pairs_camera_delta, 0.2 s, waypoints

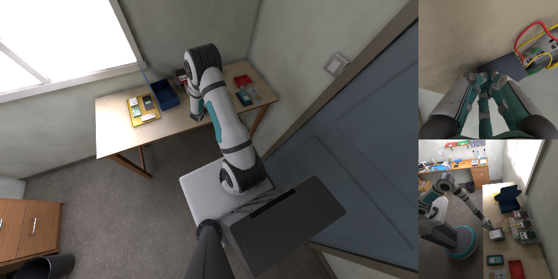R 13 -247 1034, 34 -40 85, 23 -84 -49, 5, tips 0 -11 147, 11 -2 150, -1 1 148, -18 3 150, -10 -6 151. Base. Camera 1696, 0 -46 -89

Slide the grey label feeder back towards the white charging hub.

position x=+0 y=-11 z=+2 rotation rx=+0.6 ry=+0.0 rz=-0.3 grip=-5 thumb thumb_x=+0 thumb_y=+7 thumb_z=-3 index index_x=-8 index_y=+3 index_z=-4 middle middle_x=-4 middle_y=-3 middle_z=-2 ring ring_x=+12 ring_y=-5 ring_z=-5 little little_x=+7 little_y=+10 little_z=-5 | base forward=+0 left=+0 turn_left=+0.0
